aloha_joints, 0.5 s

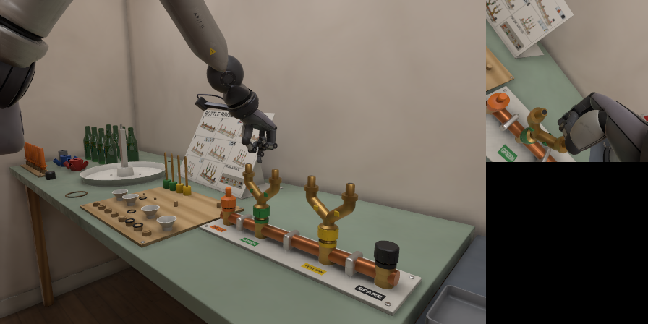R joints 152 23 -13 112 11 0 -37, 506 -298 181, -1 -4 -100, 100 -3 0, 0, tips 19 39 69, 14 42 105, 5 37 64, -9 34 56. Torso joints 760. Base. Camera -16 -775 318, 69 70 -20, 71 -71 -1
[2.651, 0.399, -0.228, 1.955, 0.191, 0.004, -0.642, 0.00, 0.019, 0.039, 0.069, 0.014, 0.042, 0.105, 0.005, 0.037, 0.064, -0.009, 0.034, 0.056, 0.760, 0.000, 0.000, 0.000]

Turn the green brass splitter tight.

[2.629, 0.584, -0.218, 1.763, 0.081, -0.175, -0.757, 0.00, 0.017, 0.037, 0.068, 0.014, 0.040, 0.105, 0.005, 0.036, 0.063, -0.009, 0.034, 0.055, 0.760, 0.000, 0.000, 0.000]
